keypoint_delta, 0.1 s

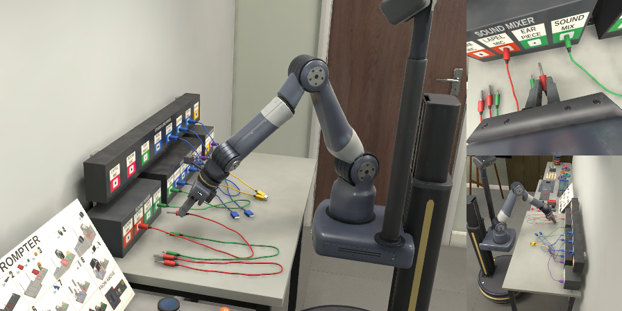R -130 693 1413, -57 82 6, 10 0 99, 12. Base. Camera 758, 1 34 94, 100 -3 0

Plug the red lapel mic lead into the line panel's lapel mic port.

R525464478501499515500499490
